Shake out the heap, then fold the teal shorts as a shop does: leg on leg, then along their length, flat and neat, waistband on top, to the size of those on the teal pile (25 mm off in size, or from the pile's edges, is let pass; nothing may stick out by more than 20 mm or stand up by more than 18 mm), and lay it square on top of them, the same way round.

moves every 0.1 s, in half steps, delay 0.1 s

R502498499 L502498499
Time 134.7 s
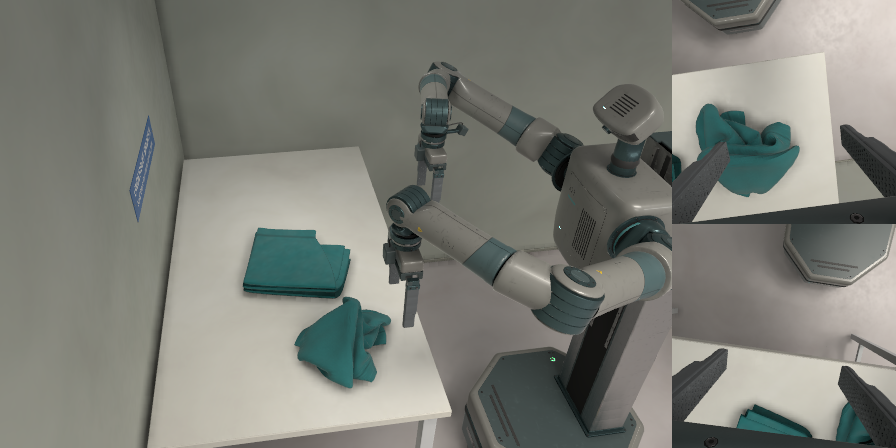C537 R567739599500600500514500401128e585685681 L537736488500600500514500401128e603681435

R481488499501500502500
R449472498500500504500 L503498501
R420458495498500505500
R403452493499500507500
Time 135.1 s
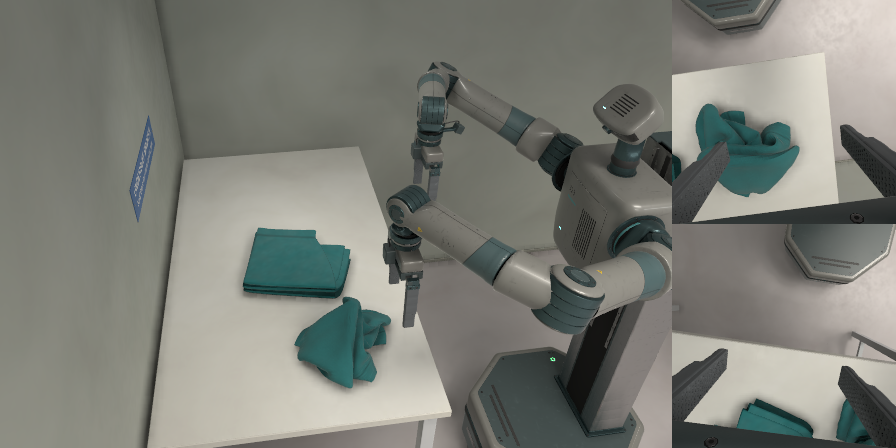C537 R562737599499600500514500401128e584684680 L537736488500600500514500401128e603681436

R399450493499500507500e480482463
R399448493500500509500
R397446494500500509500
R398446496500500509500
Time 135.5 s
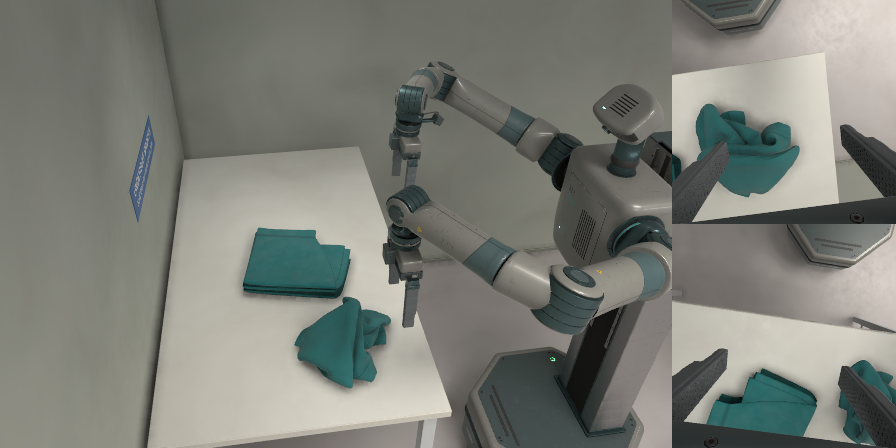C537 R545729598496600499514500401128e582682674 L537736488500600500514500401128e603681436

R397446494498500510500
R397448494498500510500
R397448494498500510500e478478442
R397446494500500509500
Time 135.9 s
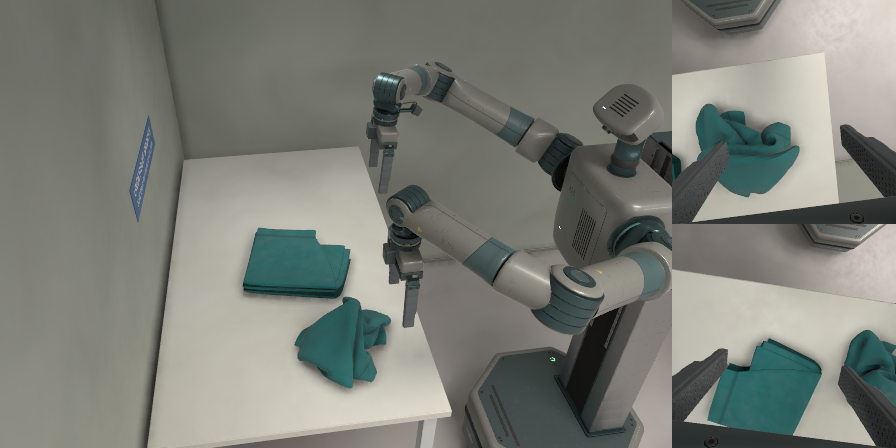C537 R528721597492600498514500401128e578679667 L537736488500600500514500401128e603681435

R397446494500500509500
R397446494500500509500
R418458494500500509500
R451472497
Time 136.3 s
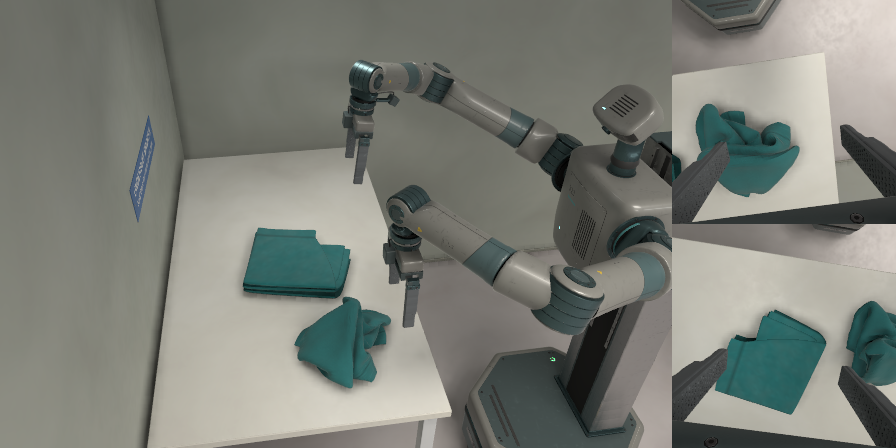C537 R511712595489599498514500401128e574675656 L537736488500600500514500401128e603681436

hold
hold
hold
hold
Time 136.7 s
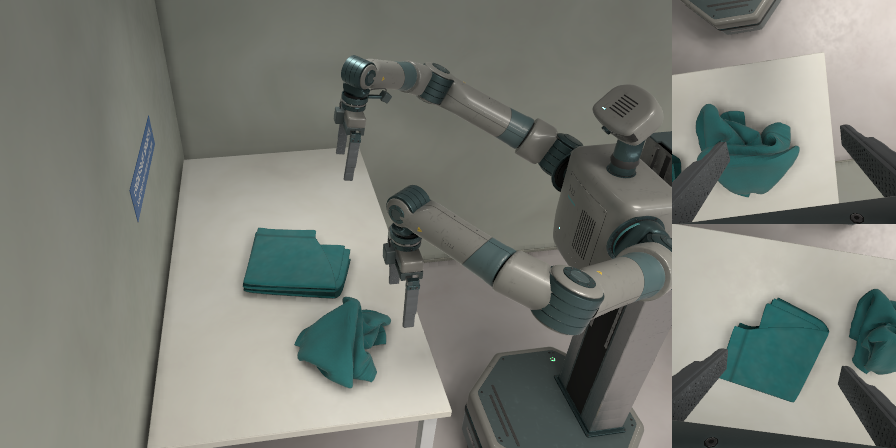C537 R506710595486599498514500401128e573674651 L537736488500600500514500401128e603681435

hold
hold
hold
R504496500
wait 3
L492530498500508500487
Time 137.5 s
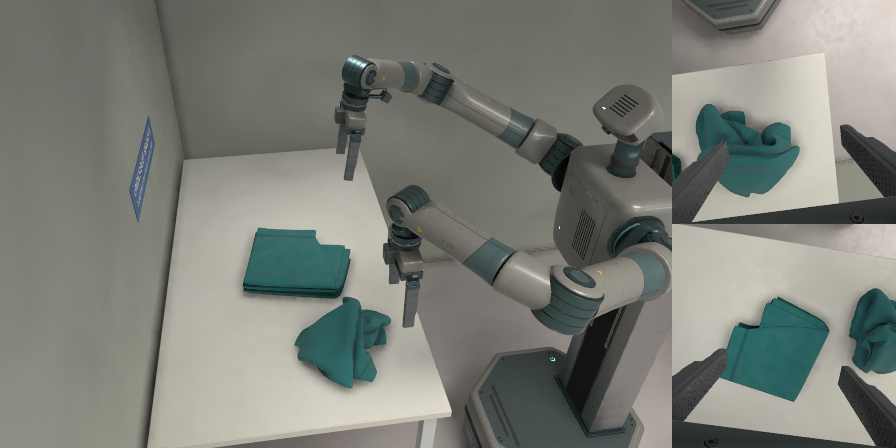C537 R506710595486599498514500401128e573674651 L537736488500600500514500401128e603681435

L479560495500516500475
L469586494500522500500
L466594491500524500487
L467596493501524502500e475552509
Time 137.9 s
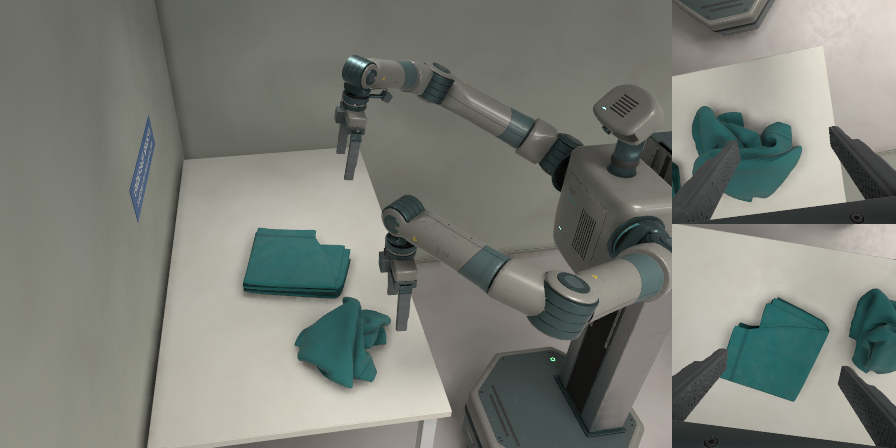C537 R506710595486599498514500401128e573674651 L534744488501600500507500400103e601686436

L467596493501524502488
L467596493499524503500
L467596493499524503487
L466596491498524501500
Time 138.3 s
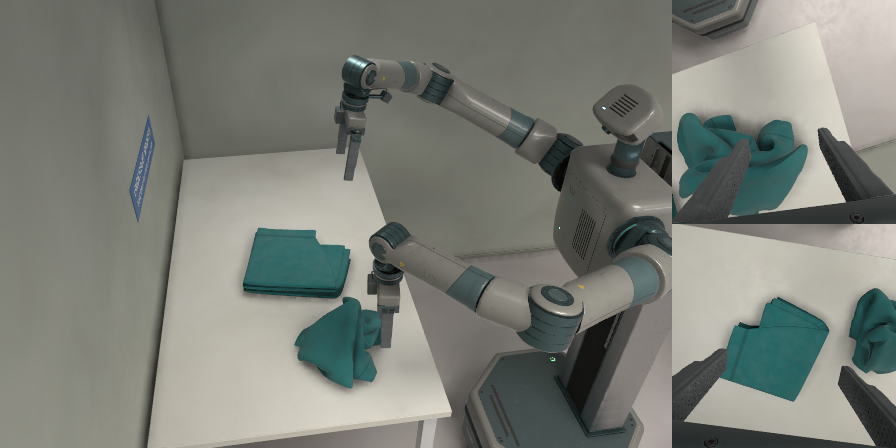C537 R506710595486599498514500401128e573674651 L528760487500600500493500400078e597694436

L468592492500524500500
L478566493
hold
L497510499
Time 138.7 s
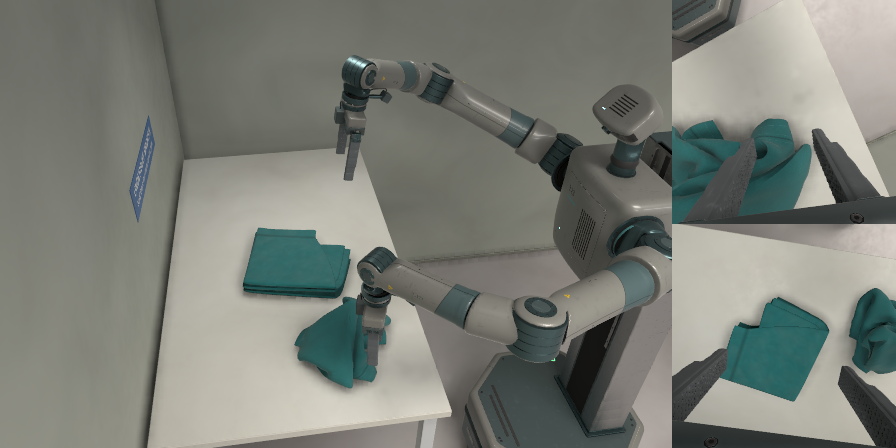C537 R506710595486599498514500401128e573674651 L523775485501600500480500402065e594703439

hold
hold
hold
hold
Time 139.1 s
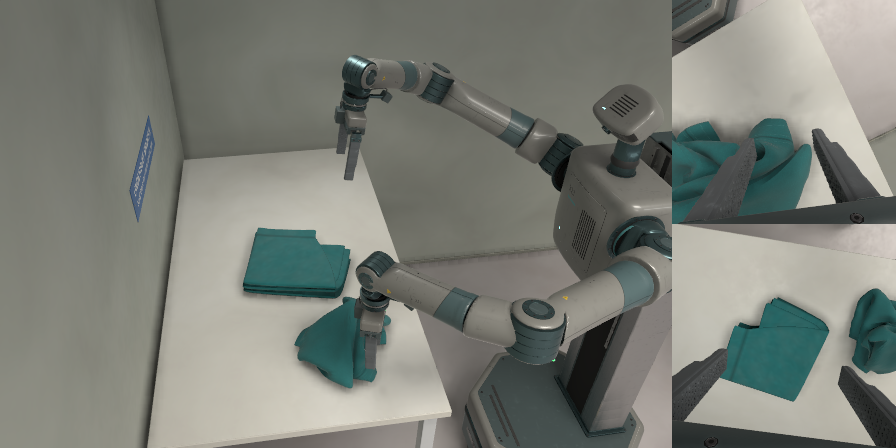C537 R506710595486599498514500401128e573674652 L522776485500600500479500402065e594704439

hold
L505496502
hold
hold
L503496501
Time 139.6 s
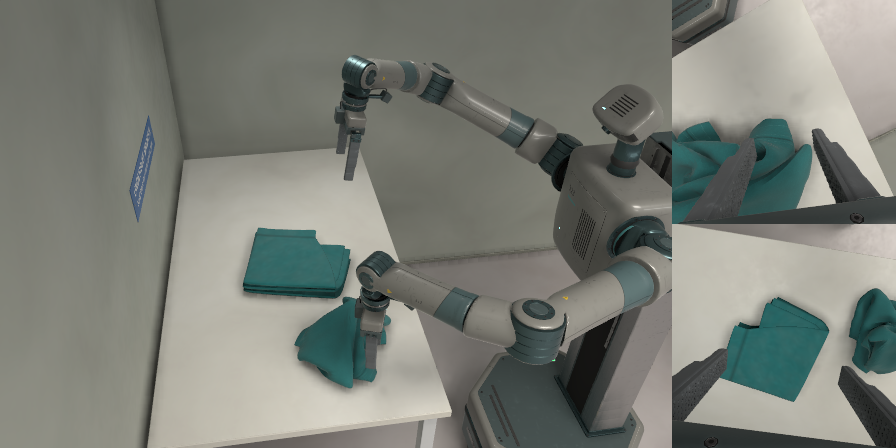C537 R506710595486599498514500401128e573674651 L522776485500600500479500402065e594704439

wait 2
L500534504501504502493e494516506
L498570508501508502487e488536511
L495602512500512500500e484552517
L494606510500512500500
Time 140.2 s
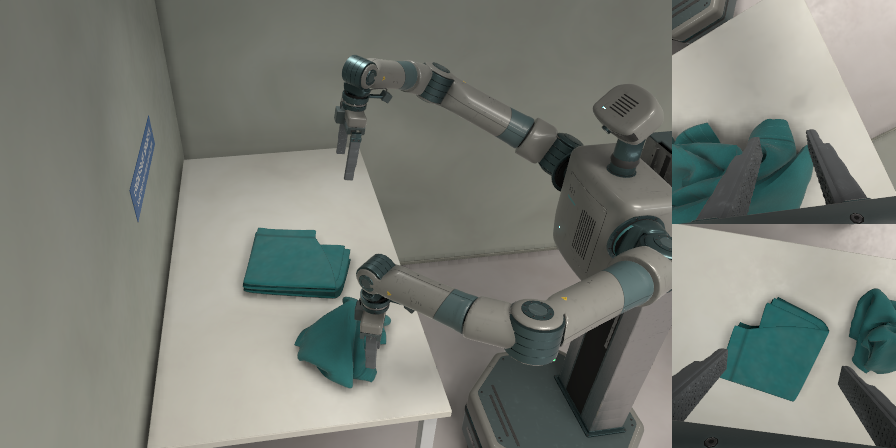C537 R507709595486599498514500401128e573673652 L522781486500600500478500403052e593706439

L496586509
L500558504
L501538502
L503530501
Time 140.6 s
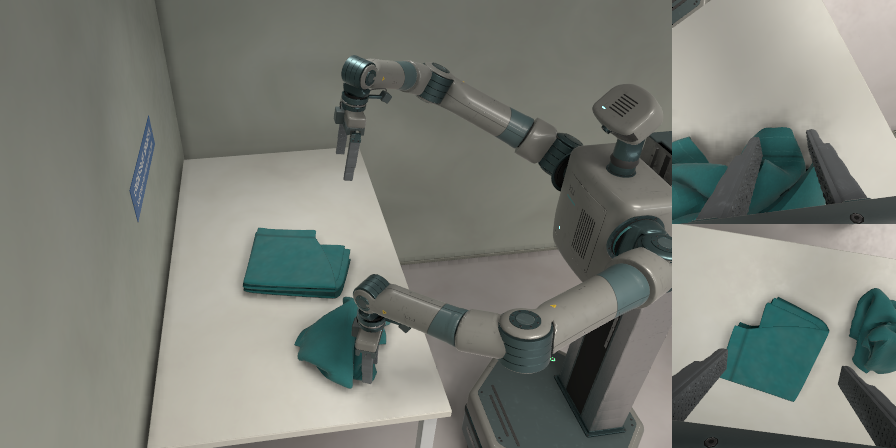C537 R506710595486599498514500401128e573673652 L521796487500600500473500404052e592714441

L503530501
L502528499
L502522499
hold
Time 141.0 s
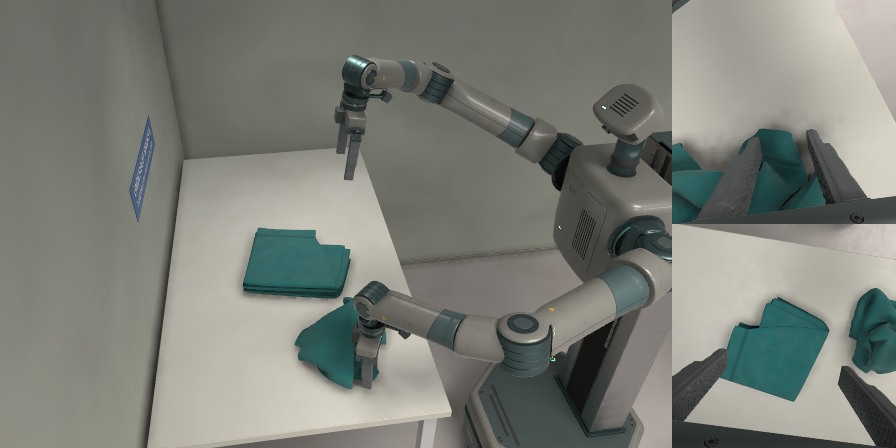C537 R506710595486599498514500401128e573673652 L521801487500600501473501404052e591717441

hold
hold
L504508498497500499496
L504504498497500499490
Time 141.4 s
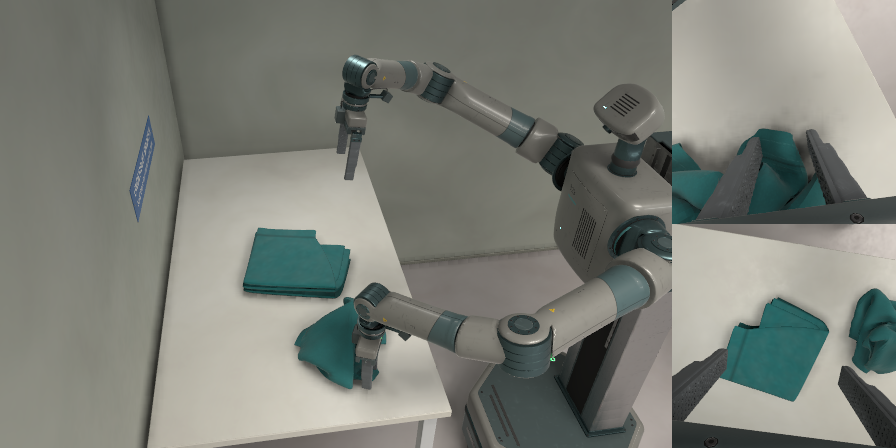C537 R507710595486599498514500401128e573674651 L521801488500600501472501404052e592717441

hold
L503504496496500500494
hold
L503504496498500501497
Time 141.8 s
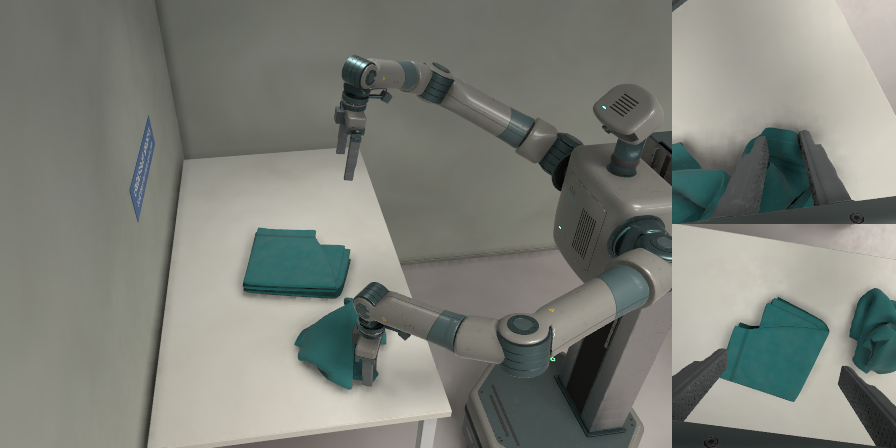C537 R506710595486599498514500401128e573674651 L521801488500600501472501404037e591717441

hold
L503506496498500501495
L503506496497500499500
L504506495497500499493
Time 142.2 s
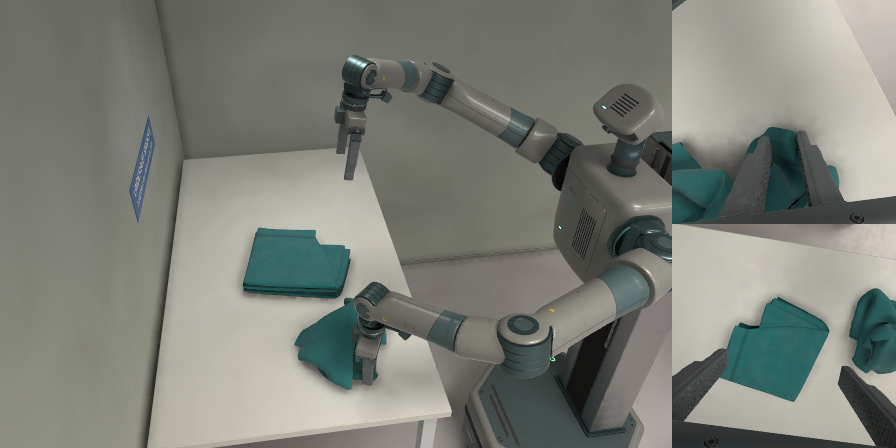C537 R506710595486599498514500401128e573674651 L521801488500600501472501404030e592717441

hold
L503506496497500499494
hold
L503506496497500499492
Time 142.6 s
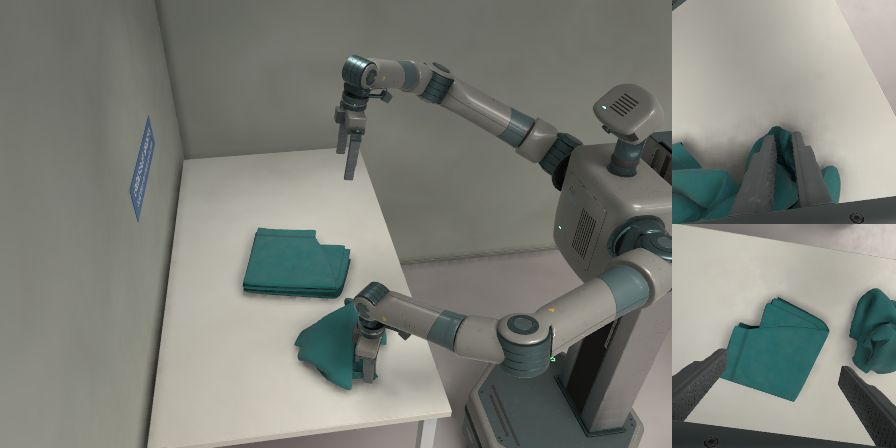C537 R507710595486599498514500401128e573673651 L521801488500600501472501404018e591717441

hold
L503506496498500501496
hold
hold
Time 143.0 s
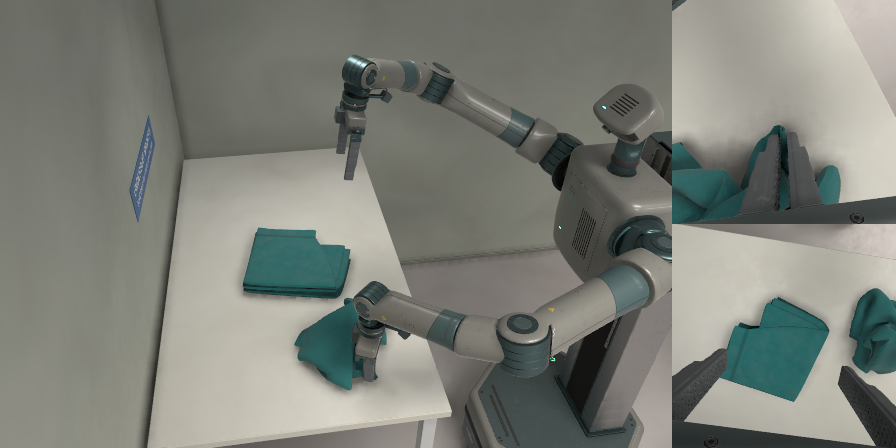C537 R507710595486599498514500401128e573674651 L521800488500600500472500404008e591717441

hold
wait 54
R507506487499510498500 L503494489
R512512476499520498500 L502482483
R518518466500528496500 L500472479
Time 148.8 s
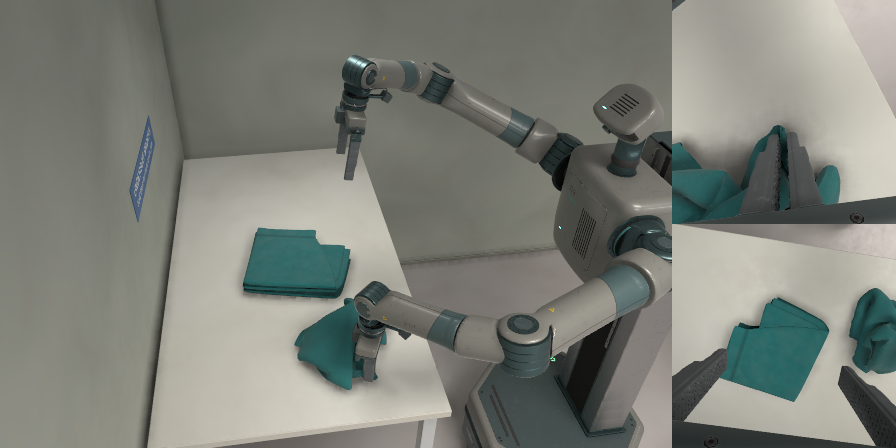C537 R507710594486599498511500401128e573674651 L521800487499600500472500404008e592717441

R520518462500530496500 L499464480
R520518462500530496500 L499460480e500476500
R520520462501530497494 L499460480
R521526459499534498500 L499466480500498500500
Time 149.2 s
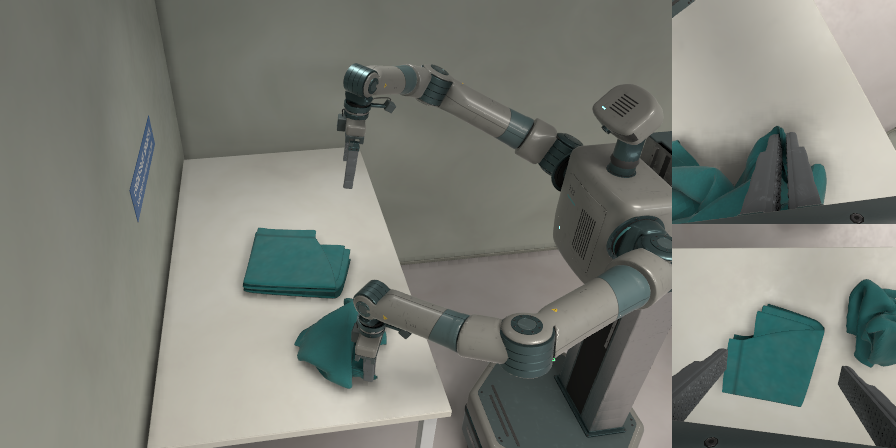C537 R509713589488599500497500400128e572674648 L520796484500600500472500404007e593714439

R521532455499540498493 L499478478499496498500
R522536452496542497500e488506473 L498484479500494500500
R523538449496544497494 L499488480500494500500
R523538449496544497500 L497488481500494500500
